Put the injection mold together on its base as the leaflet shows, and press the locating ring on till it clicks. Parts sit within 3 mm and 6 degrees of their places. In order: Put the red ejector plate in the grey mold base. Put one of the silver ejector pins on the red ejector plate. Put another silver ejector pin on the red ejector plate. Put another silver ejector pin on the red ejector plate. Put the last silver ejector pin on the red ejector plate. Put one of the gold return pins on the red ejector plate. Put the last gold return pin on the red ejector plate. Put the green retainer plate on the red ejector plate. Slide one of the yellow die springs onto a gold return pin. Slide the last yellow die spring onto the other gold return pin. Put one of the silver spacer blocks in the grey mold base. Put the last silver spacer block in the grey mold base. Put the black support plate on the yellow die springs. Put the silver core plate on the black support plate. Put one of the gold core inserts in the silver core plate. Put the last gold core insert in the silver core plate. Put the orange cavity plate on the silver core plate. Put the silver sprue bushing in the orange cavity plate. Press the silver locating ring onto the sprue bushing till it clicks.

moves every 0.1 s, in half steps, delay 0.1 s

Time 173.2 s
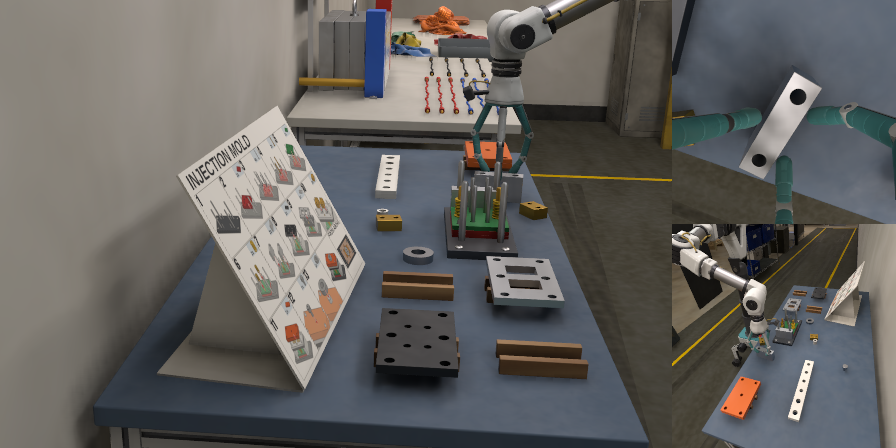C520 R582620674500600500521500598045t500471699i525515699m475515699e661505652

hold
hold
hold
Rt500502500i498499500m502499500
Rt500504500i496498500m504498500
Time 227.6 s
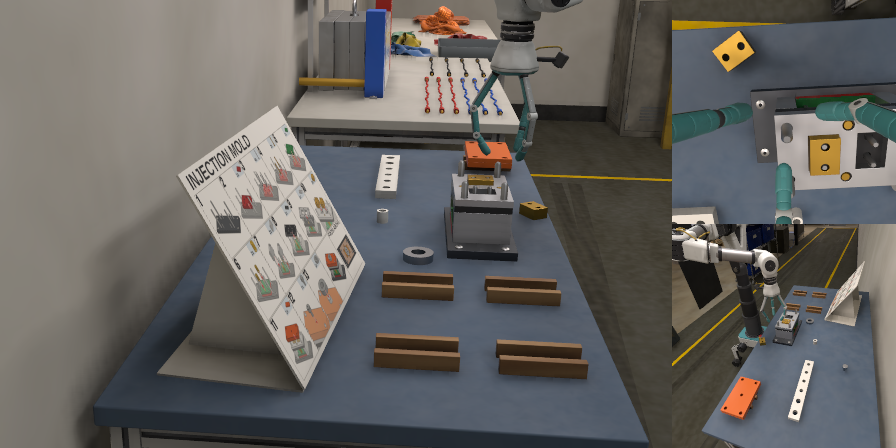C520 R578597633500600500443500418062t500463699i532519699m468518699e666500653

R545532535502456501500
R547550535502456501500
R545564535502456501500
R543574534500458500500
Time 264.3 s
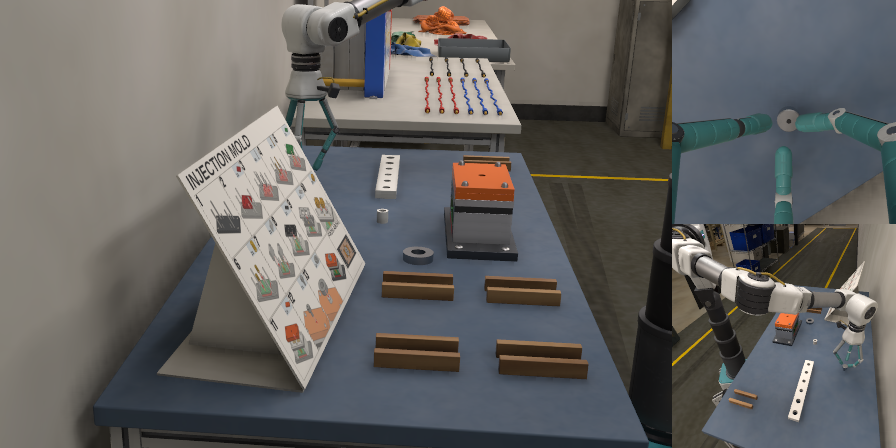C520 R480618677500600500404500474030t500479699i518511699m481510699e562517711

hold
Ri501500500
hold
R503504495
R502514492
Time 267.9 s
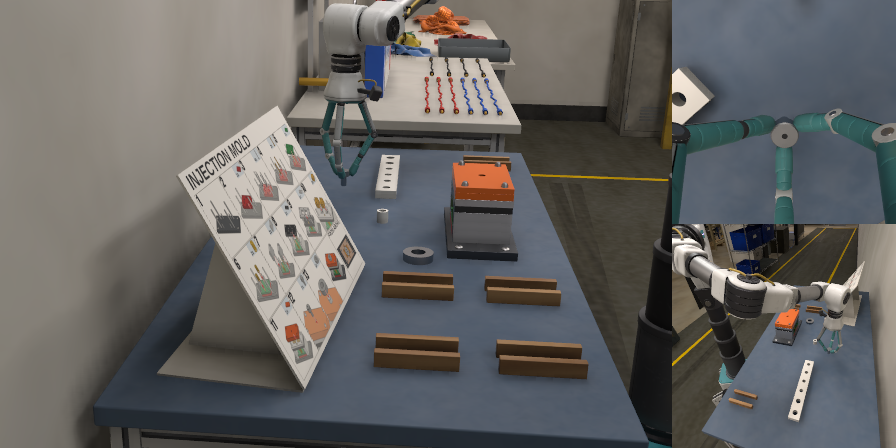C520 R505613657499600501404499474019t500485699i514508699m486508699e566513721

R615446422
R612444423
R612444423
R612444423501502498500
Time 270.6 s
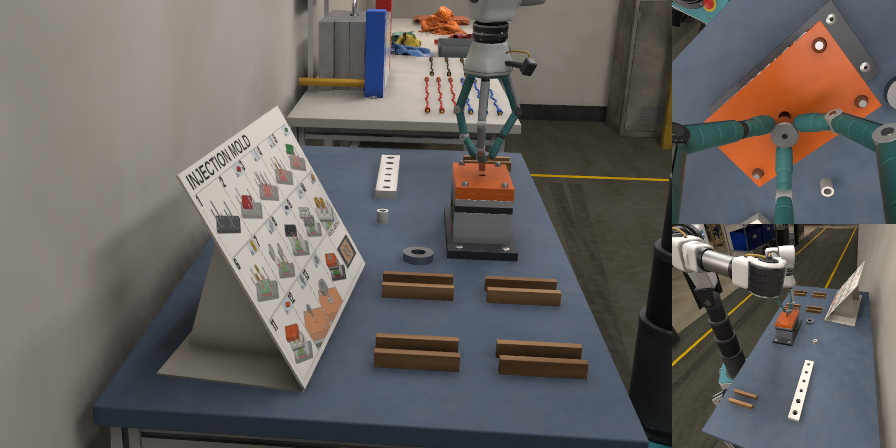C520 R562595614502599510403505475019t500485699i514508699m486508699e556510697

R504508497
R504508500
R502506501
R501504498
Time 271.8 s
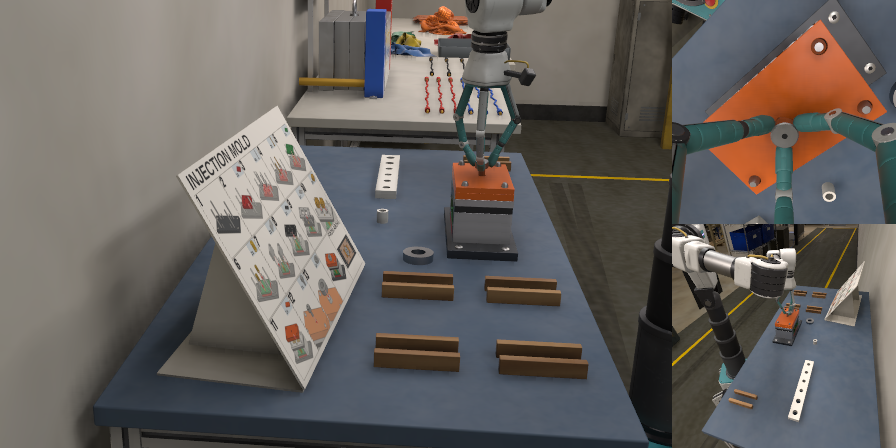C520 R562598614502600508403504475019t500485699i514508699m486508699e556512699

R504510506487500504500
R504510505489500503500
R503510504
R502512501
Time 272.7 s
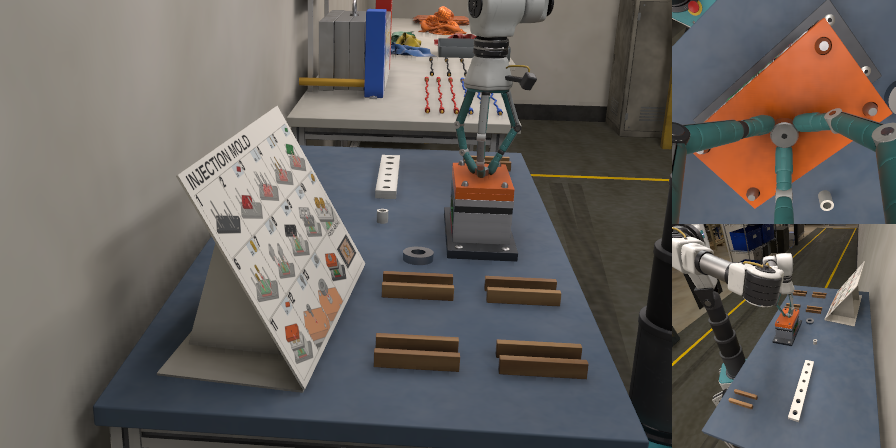C520 R562601615500600501403500475019t500485699i514507699m486508699e558515704

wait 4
R502498501t500506498i492496497m508495497
Rt500501500i499499500m501499500
Rt500499500i501500500m499500500
Rt500499500i501501500m498501500
Rt500498500i501501500m498501500
Rt500498500i502502500m498501500
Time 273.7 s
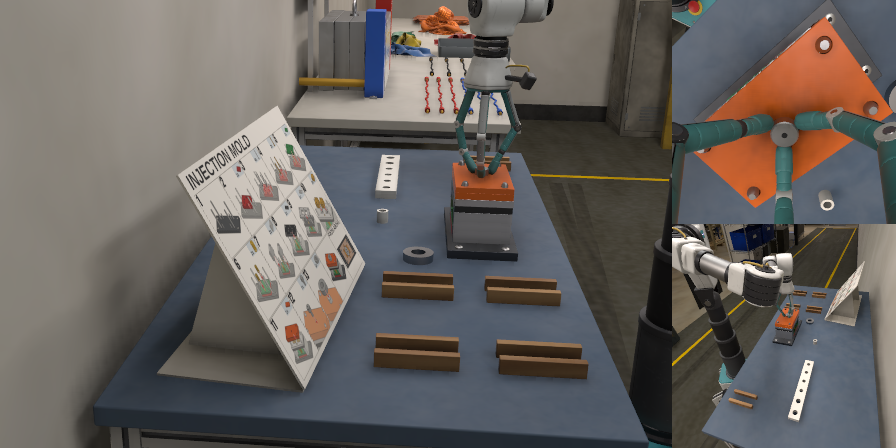C520 R562601615500600501403500475023t500483699i516508699m485509699e558515705

Rt500496500i503502500m497502500
Ri503502500
Rt500499500i502502500
hold
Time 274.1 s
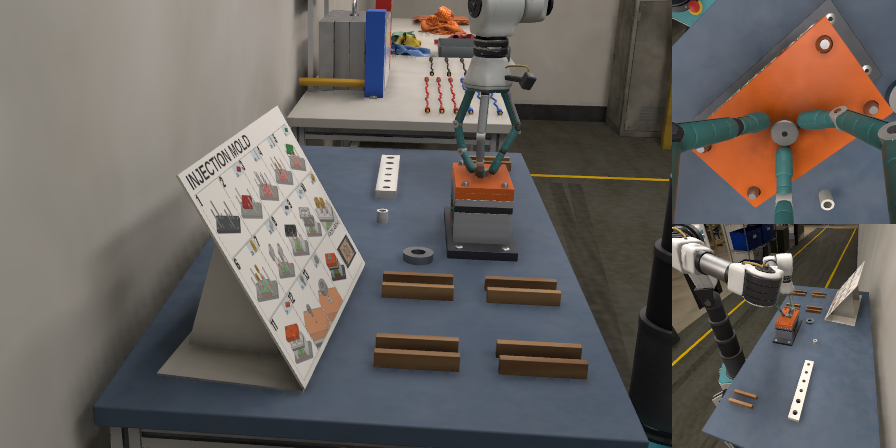C520 R562601615500600501403500475030t500479699i519511699m482511699e558515705

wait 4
R504498497
hold
Ri500499500
R502498496
hold
hold
hold
R503476499t500495500i503503500m496502500
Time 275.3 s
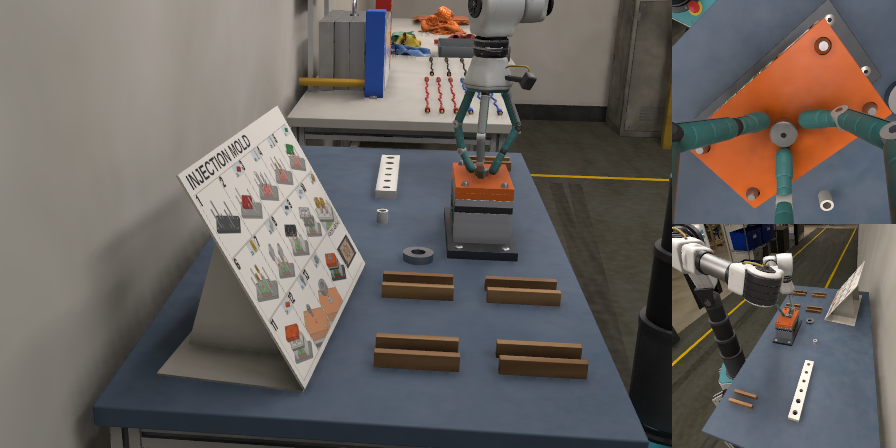C520 R562601615500600501403500475030t500479699i519510699m482511699e558515704

R498454495498498499500t500489500i508506500m491505500
R481438477498488499500t500485500i512508500m487507500
R462440456500478500500
R440460433500468500500
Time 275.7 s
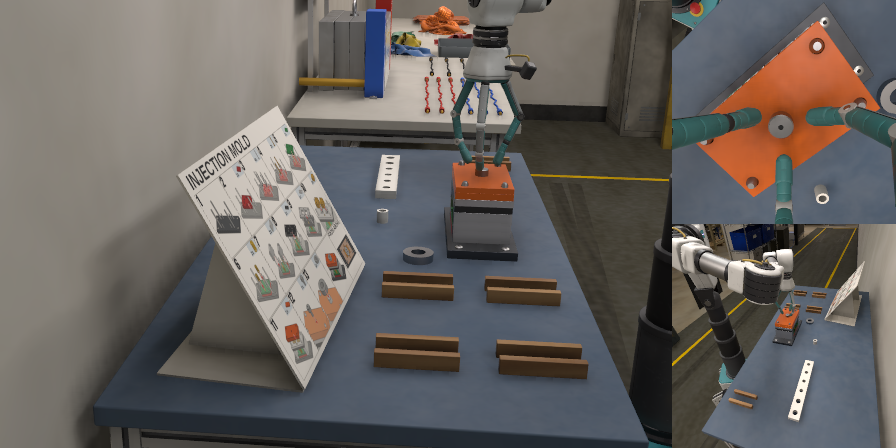C520 R560595613500600500404500471054t500466700i529517699m471517700e557511702

R427480419500460500500
R421496417500458500500e483490424
R427502419500460500500
R434512428499464502500
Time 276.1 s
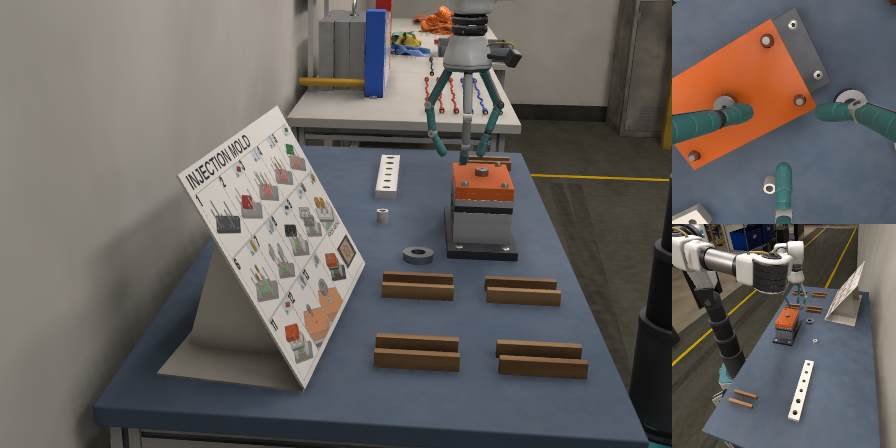C520 R548591600501600500413501451060t500464699i532518699m468518699e554509689

R442524434499468502500
R448540444499472502500
R457556453499476502500
R467572463497480501500
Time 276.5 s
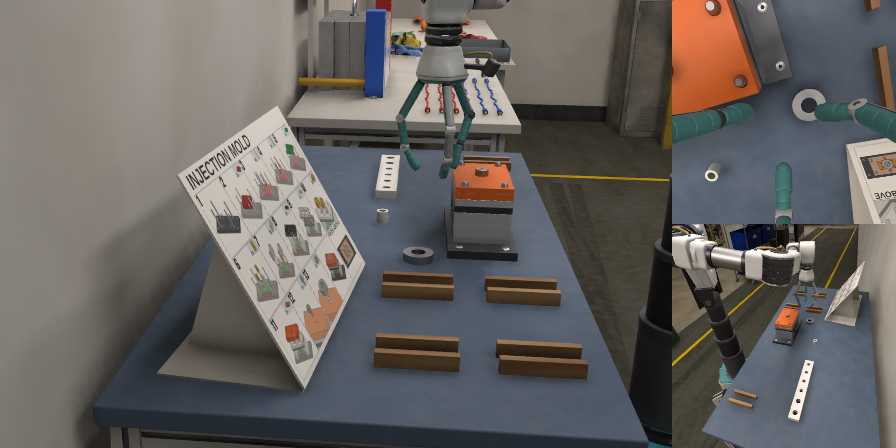C520 R537596590501600501424501436060t500464699i532518699m468518699e553512678

R476580472497486501500e506538467
R484580483499490502500
R489568487499494502500
R497544492499496502500
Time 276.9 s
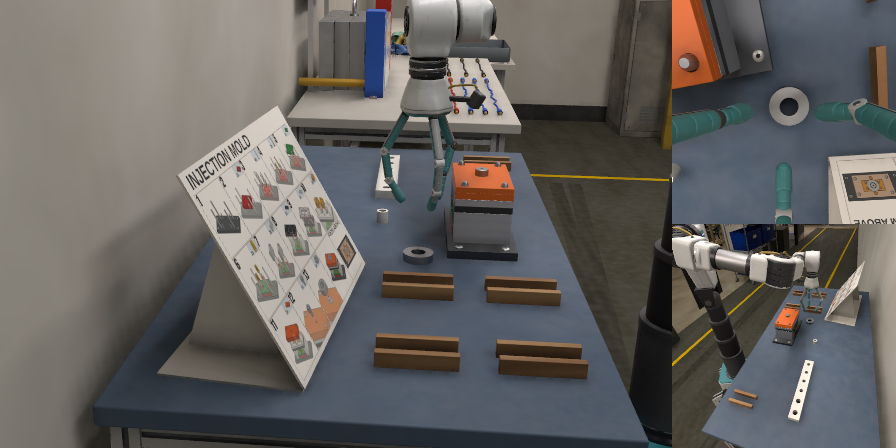C520 R532609585501600500429501429060t500464699i532518699m468518699e554518672

R500520496
hold
hold
hold
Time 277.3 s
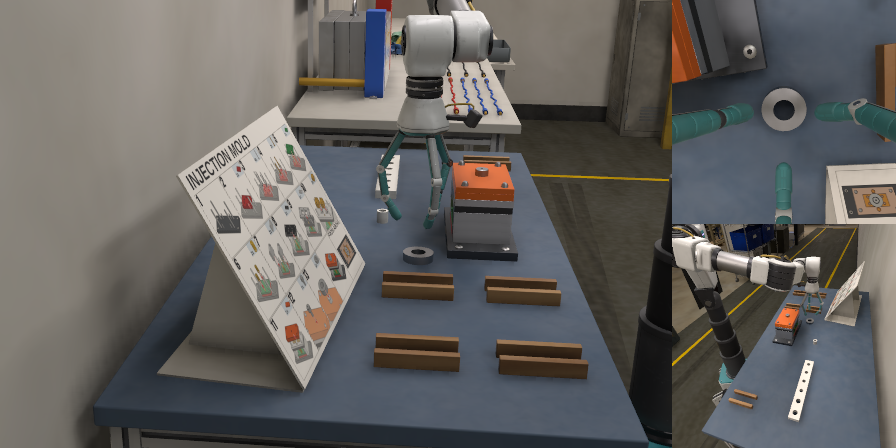C520 R532614585500600500430500428060t500464699i532518699m468518699e554519672

R503516499
R504532497
R505552498
R504558497
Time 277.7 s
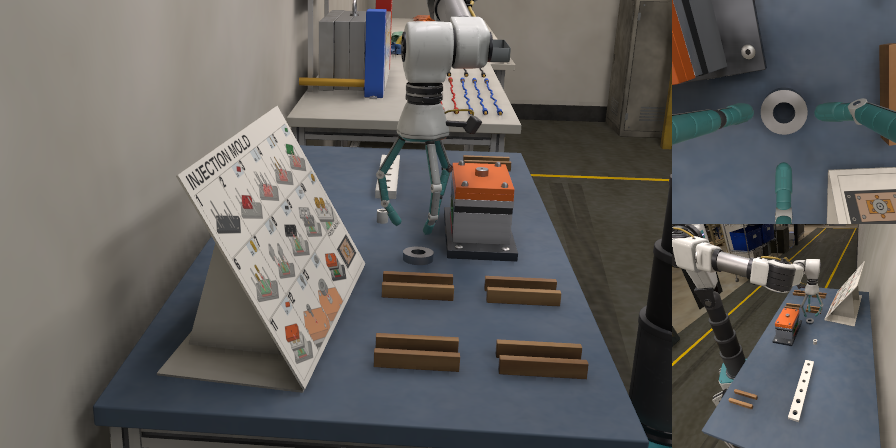C520 R532618585501600500430500428060t500464699i532518699m468518699e555522671

R503560499
R503554499
R503542499e506518492
R503532499
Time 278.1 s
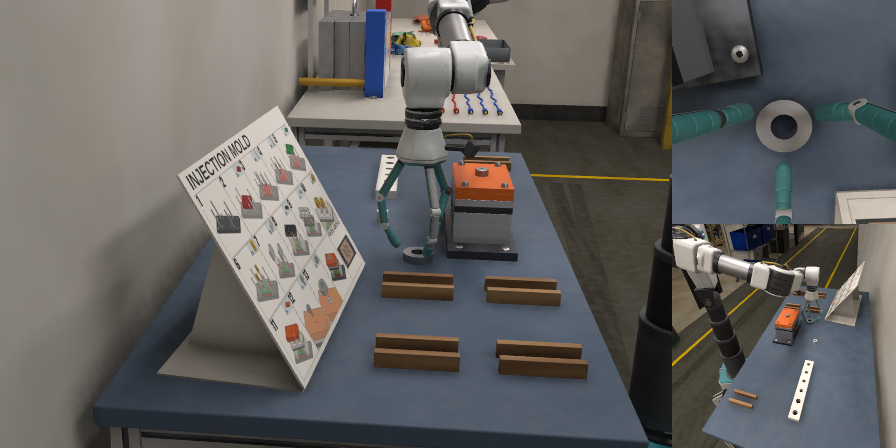C520 R532628585501600500430500428060t500464699i532518699m468518699e556527669

R503518499
R503510499
hold
hold
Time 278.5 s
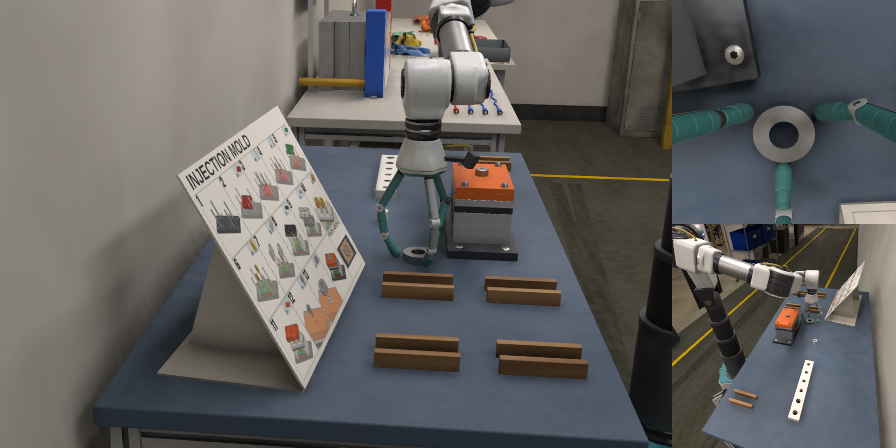C520 R532631585500600500430500428060t500464699i532518699m468518699e557528668

hold
Rt500505500i496498500m504498500
hold
Rt500505500m504498500
Rt500505500i496498500m504498500
Rt500501500i496498500m504498500
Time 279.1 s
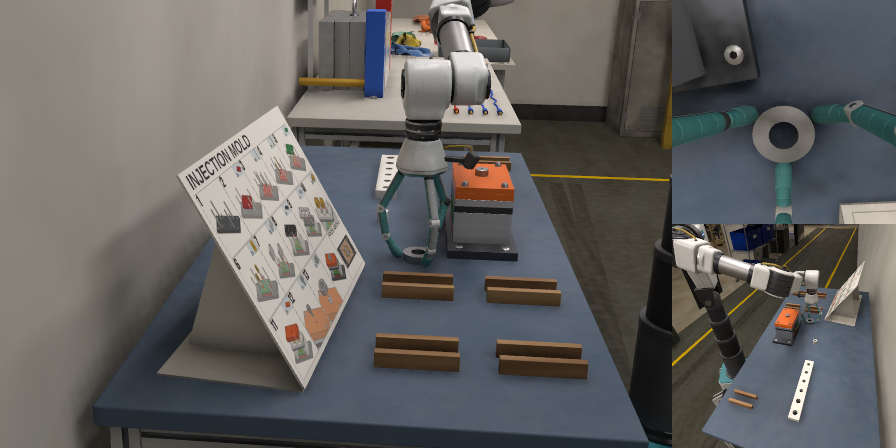C520 R532631585500600500430500428052t500468700i528516699m472516699e557528668

Rt500499500i496498500m504498500
Ri501500500m504498500
Rt500507498i493496498m508496498
Rt500521494i476486492m524487492
Rt500533489i461478484m538478483
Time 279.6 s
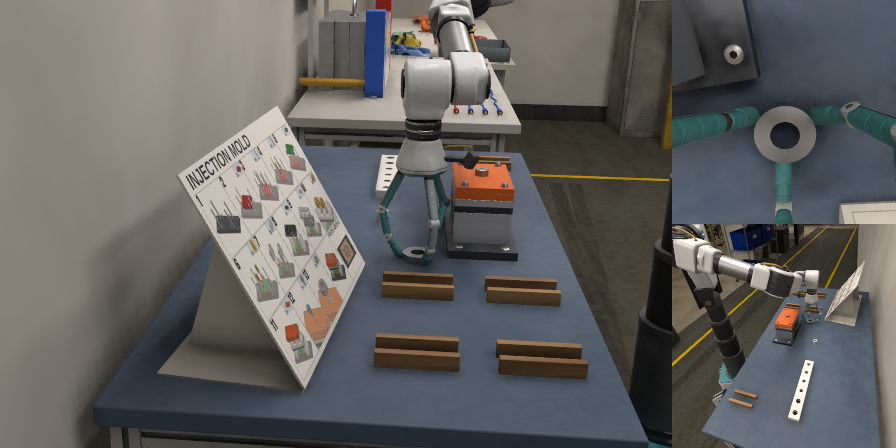C520 R532631585500600500430500428045t500471699i525515699m476514699e557528668

Rt500534488i457475481m542476481
Rt500532489
Ri458474480m542477481
Rm542478481
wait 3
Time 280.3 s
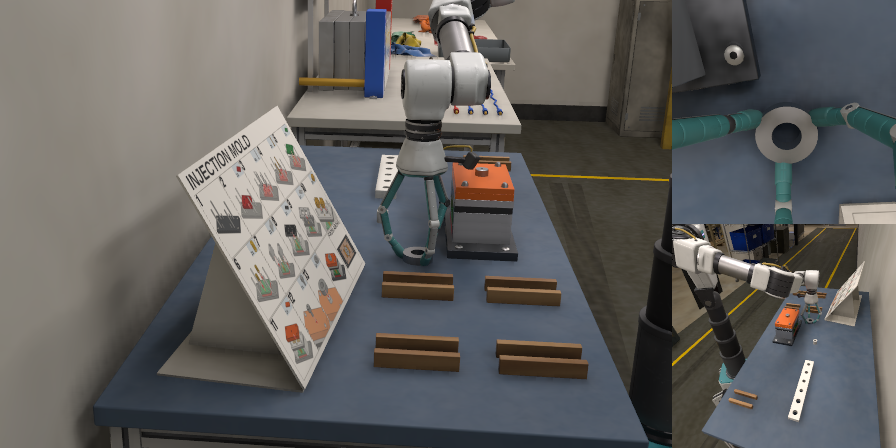C520 R532631585500600500430500428042t500474698i525515699m476513699e557528668

R503482499
R503464499
R503438499
R505418503t500531490i457474480m542479481
R512404508
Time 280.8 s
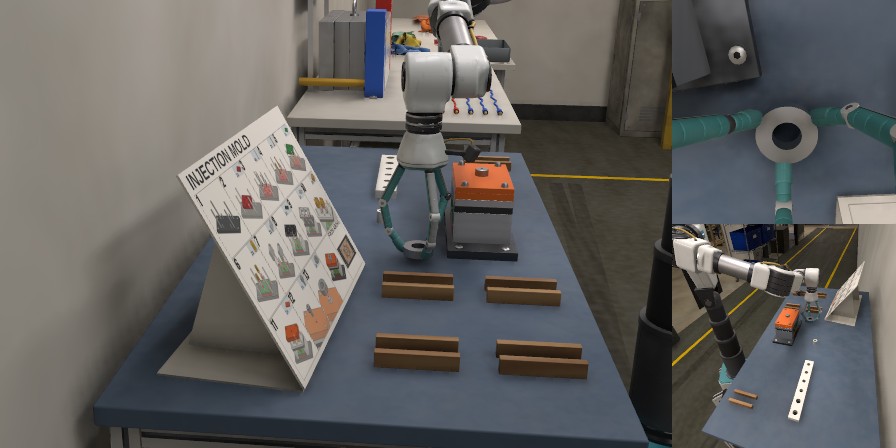C520 R532625585500600500430500428042t500474698i525515699m476513699e555524670

R517402515e486448531
R526404524
R534408531
R540418536
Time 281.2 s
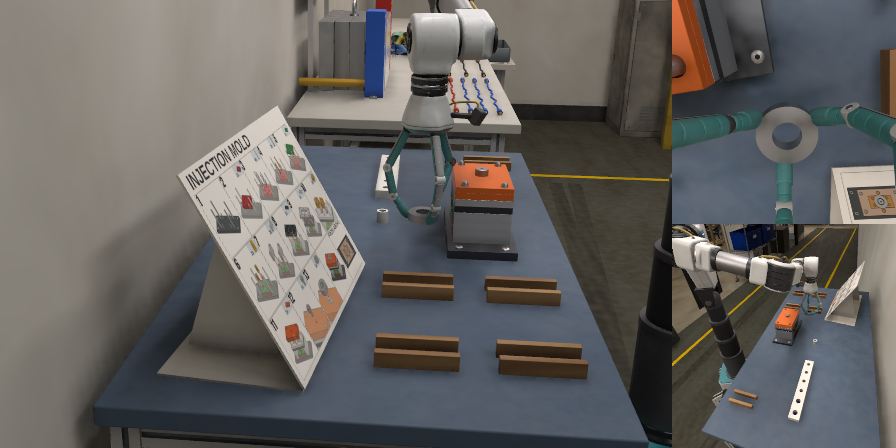C520 R535609588500600499430499428042t500474698i525515699m477514699e554516677

R543428543t500530490m543479481
R549444548
R556458553
R563474562501502498500i457475480m543479481e506484562
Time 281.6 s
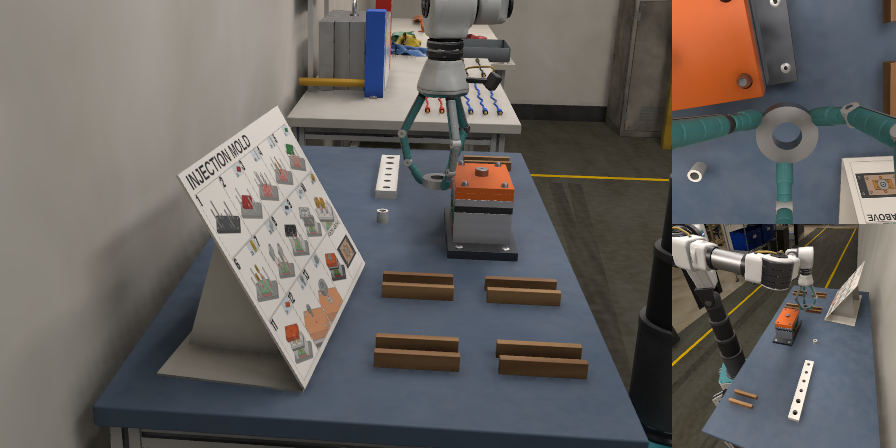C520 R542598595500600499430499428042t500474698i525515699m477514699e554511687

R569482567
R574488574
R578492576
R569496567
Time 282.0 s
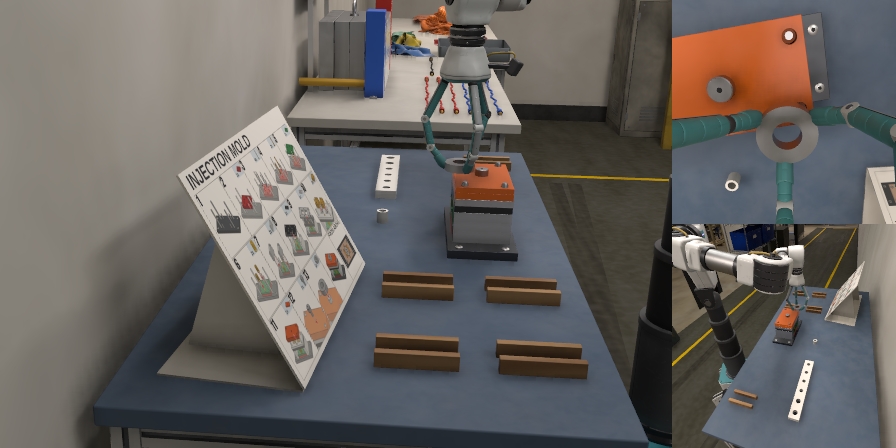C520 R553595606500600499430499429042t500474698i525515699m477514699e556510699

R554498553
R534498531
hold
hold
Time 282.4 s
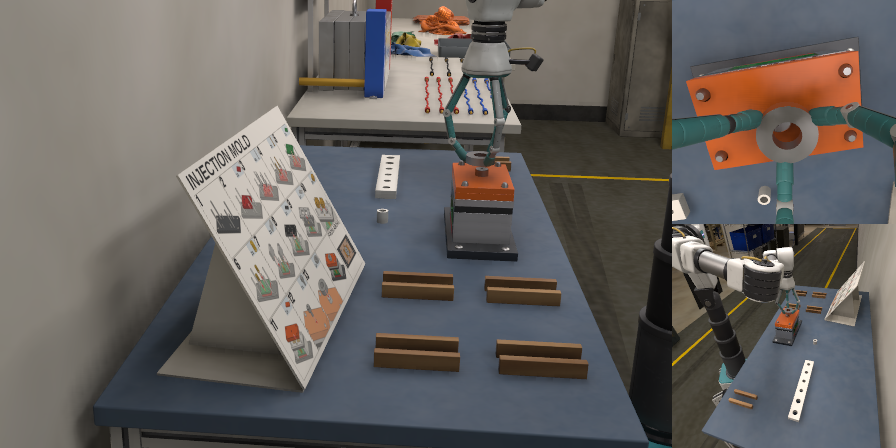C520 R562595615500600499429500429042t500474698i525515699m477514699e558511706

Ri456476480m543480481
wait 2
R503498499
R503502499
R504508500502500501500
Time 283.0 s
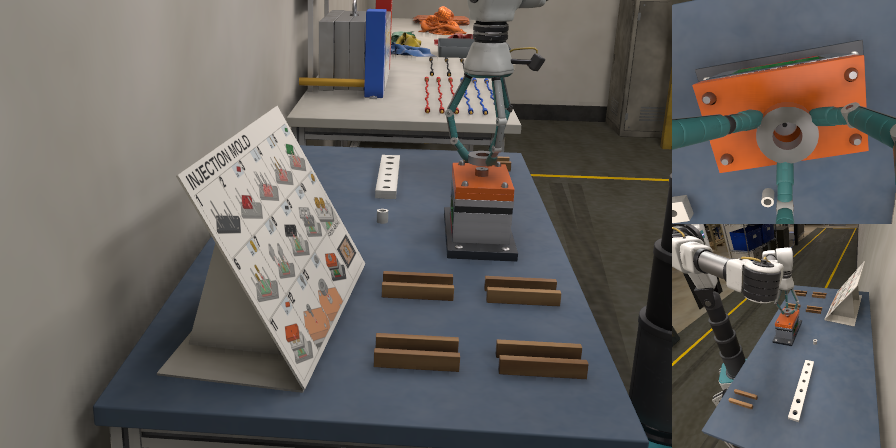C520 R562595615501600500430500429042t500474698i525515699m477514699e558511706

R504510500
R505510498
R504510497
R503510499
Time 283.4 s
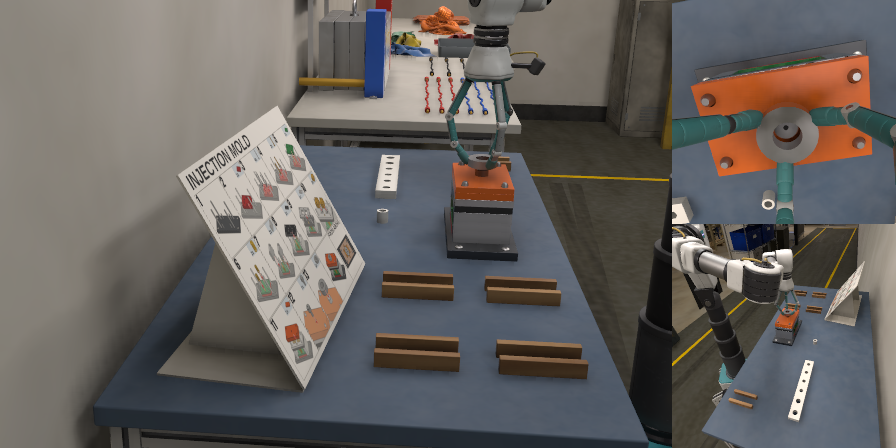C520 R562597615500600500430501429042t500474698i525515699m477514699e558512705

R503510499t500529491i456476480m544481481
R503510499
R503510499
R503510499
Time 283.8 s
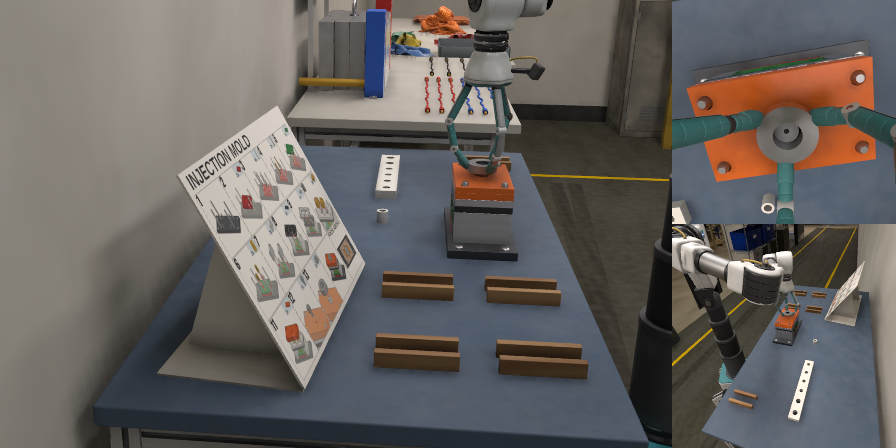C520 R562600615500600500430500429042t500474698i525515699m477515699e558513705

R503510499
R504510497
R504508497499500502500
R504504497i455477479
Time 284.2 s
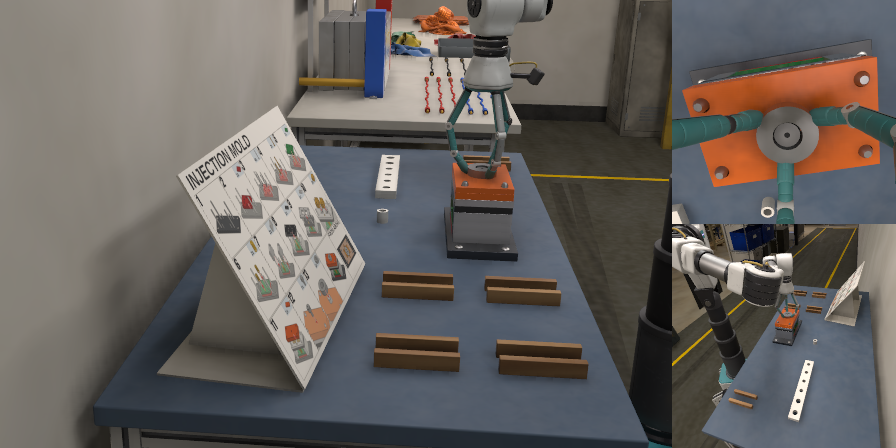C520 R562601615500600500430500429042t500474698i525515699m477515699e558514705

R503500499
R502494496
R502490496
R502488496e499488502
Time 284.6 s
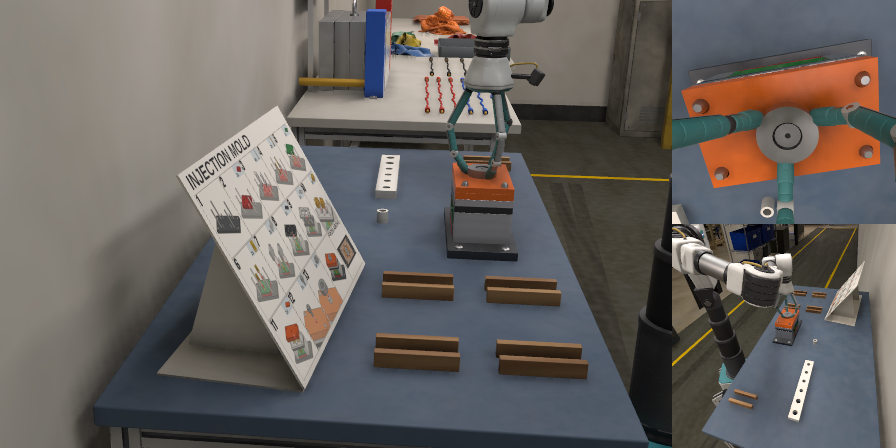C520 R562601615500600500430500429042t500474698i525515699m477515699e559514705

hold
hold
hold
R503496499
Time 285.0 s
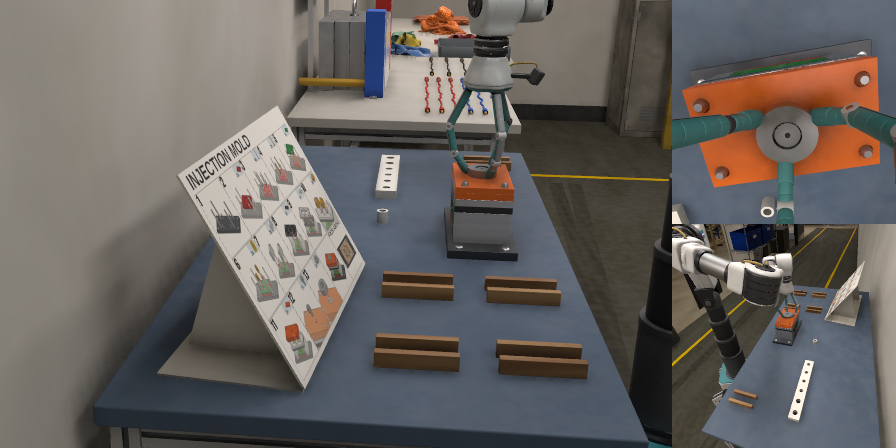C520 R562601615500600500430500429042t500474698i525515699m477515699e558513705

hold
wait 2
R503496499500500500500t500528491i455478479
hold
hold
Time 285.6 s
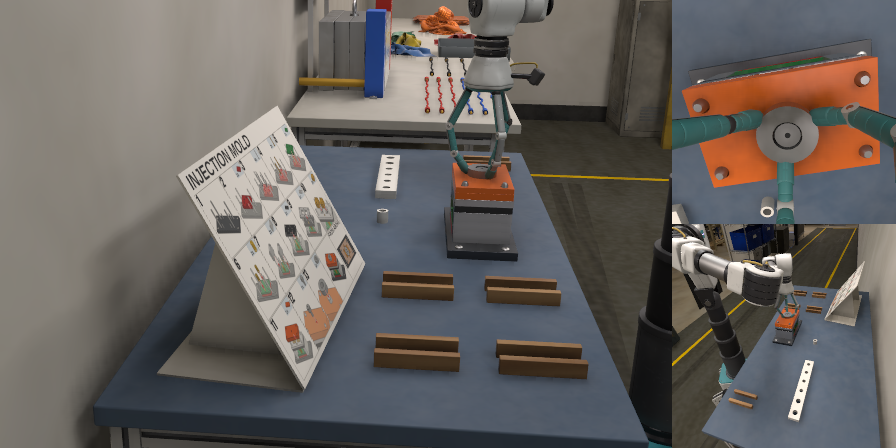C520 R562601615500600499430499429042t500474698i525516699m477515699e559514706

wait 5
Rt501527492i454478479
R503498499t500515496i473487491m526489491
Rt500501500i497499500m503499500
Rt500499500i501500500m499500500
Rt500499500i501501500m499501500
Rt500499500i501501500m499501500
Rt500498500i501501500m499501500
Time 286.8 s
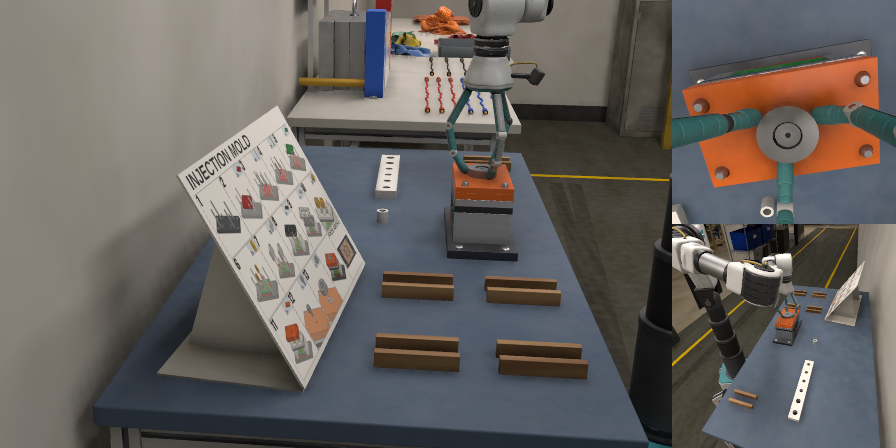C520 R562601615500600499430499429049t500471698i528517699m475516699e559514706

Rt500494500i504502500m495503500
Rt500494501m495502500
Ri502500500
Rt500498501m497500500
R504486497
R502458496
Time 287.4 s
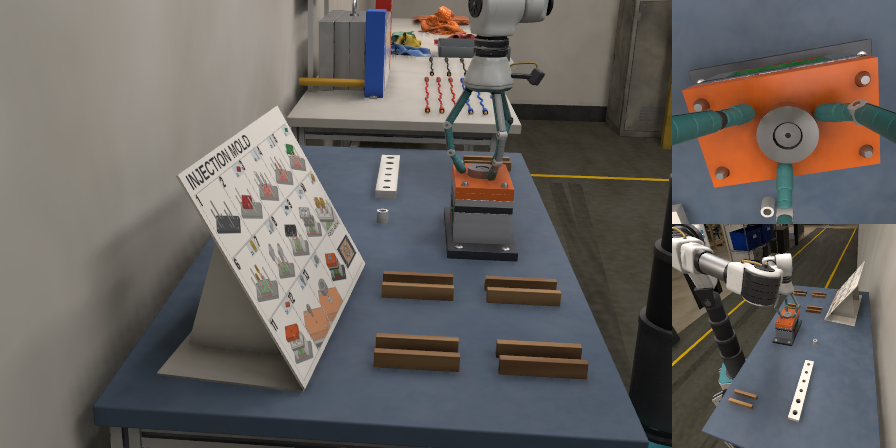C520 R562601615500600500430500429059t500464699i531518699m469518699e559513706

R509428496502500501500
R521402495
R541392494
R562392494e494446495
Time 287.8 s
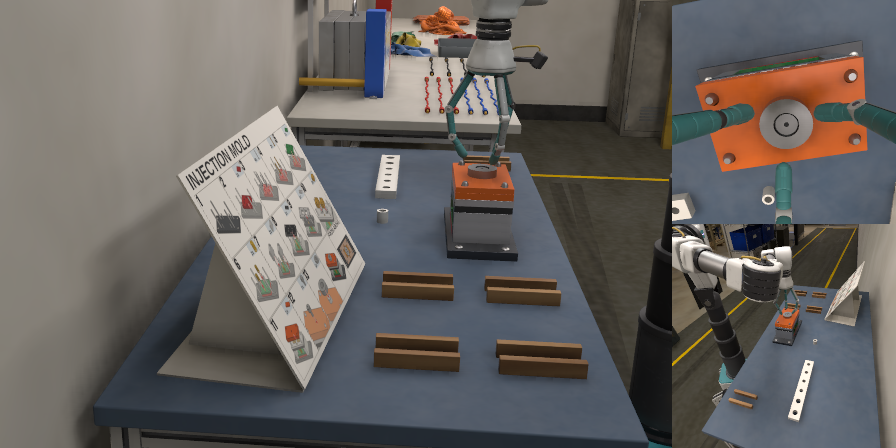C520 R564590615499600500429499429059t500464699i531518699m469518699e558507705

R573404493e493446487
R569424493
R552446495
R530470498
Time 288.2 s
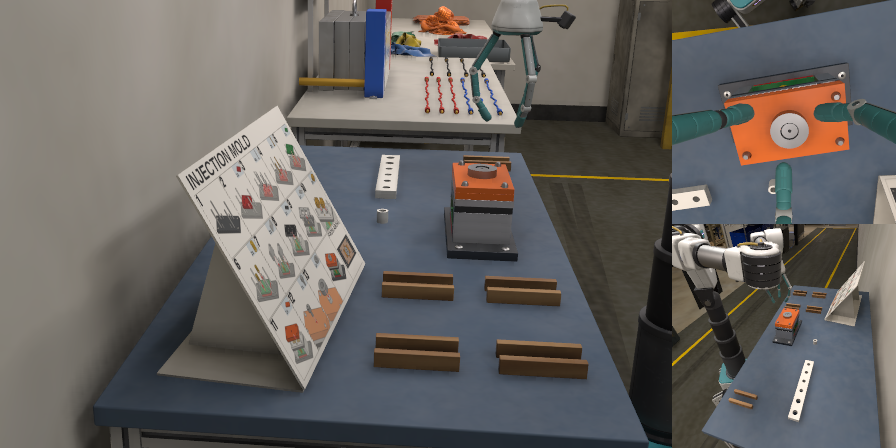C520 R575574614499600500430499429059t500464699i531518699m469518699e556499702

hold
hold
hold
hold
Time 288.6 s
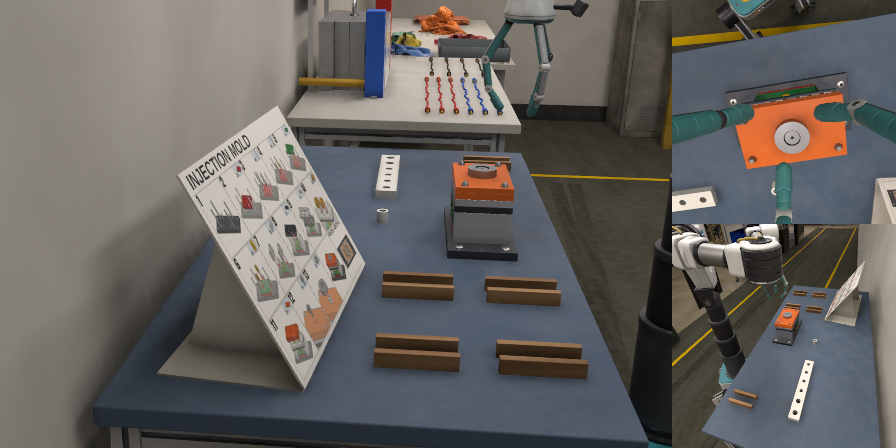C520 R577572614499600500430500429059t500464699i531518699m469518699e556498702

hold
hold
hold
hold
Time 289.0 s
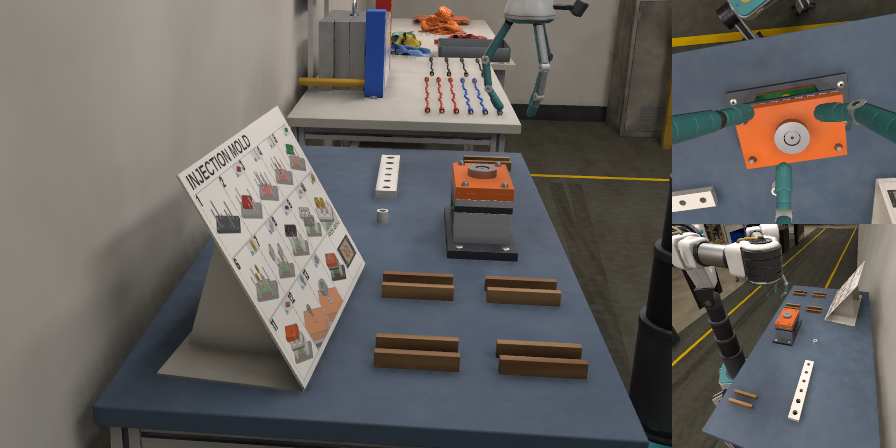C520 R577572614500600500430500429059t500464699i531518699m469518699e556498702

hold
hold
hold
hold
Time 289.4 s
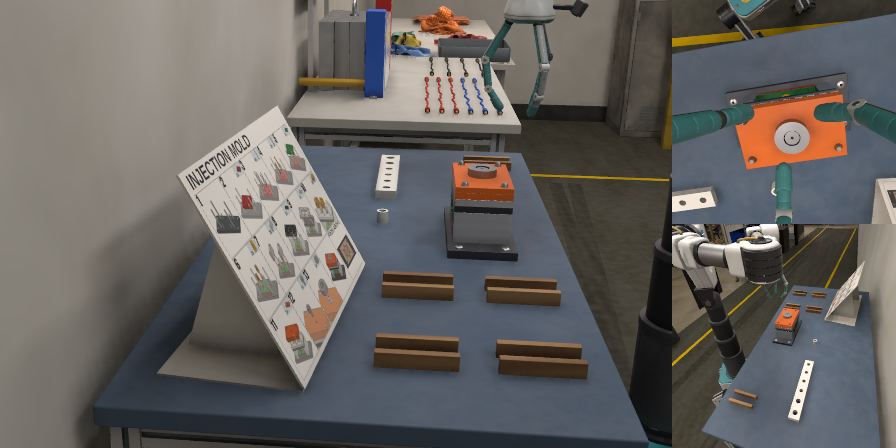C520 R577572614500600500430500429059t500464699i531518699m469518699e556498702

done
